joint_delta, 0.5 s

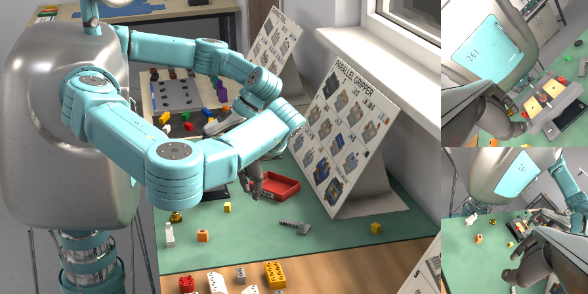R joints 84 67 -77 112 117 -75 -70, 398 -240 133, 0 0 -100, -34 94 0, 11, tips 15 28 125, 15 66 125, 6 44 74. L joints 88 1 -86 79 116 -99 -100, 358 -32 114, -6 -1 -100, 100 -1 -6, 10, tips 15 -29 124, 15 -65 125, 7 -44 72. Torso joints 233. Base. Camera 199 -1359 773, 11 90 -42, 99 -15 -6

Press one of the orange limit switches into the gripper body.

R498498501505503494487508t500494500i500506500m500500500 L509515513513510497519501t500501500i500500501m500500501
